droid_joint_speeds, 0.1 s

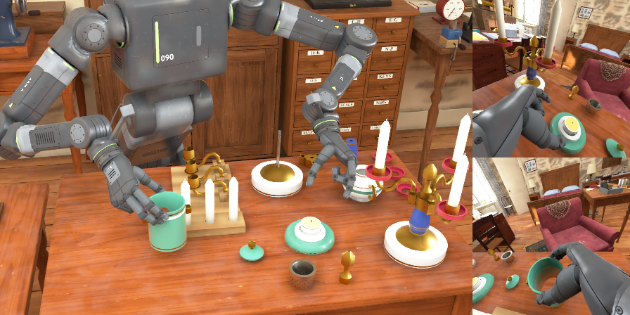R joints 5 48 -8 126 -144 55 -100, 458 -220 141, 34 66 -67, 89 -46 1, 73, tips 15 0 125, 24 89 126, 6 88 125, -10 41 56, -22 42 51. L joints 64 56 -86 113 11 -45 135, 527 166 106, 37 -65 -66, -87 -49 -1, 52, tips 15 -1 124, 15 -92 125, 6 -43 74, -10 -40 66, -22 -39 60. Torso joints 284. Camera 1418 -586 856, -75 42 -51, 49 87 1

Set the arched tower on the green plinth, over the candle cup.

[0.76, -0.48, -0.58, -0.34, -0.04, 0.22, -0.20, 0.39, 0.000, 0.000, 0.000, 0.000, 0.000, 0.000, 0.000, 0.000, 0.000, 0.000, 0.000, 0.000, 0.000, 0.000, 0.000, -0.30, 0.62, 0.19, 0.47, -0.28, -0.21, 0.39, 0.46, 0.000, 0.000, 0.000, 0.000, 0.000, 0.000, 0.000, 0.000, 0.000, 0.000, 0.000, 0.000, 0.000, 0.000, 0.000, -0.004]
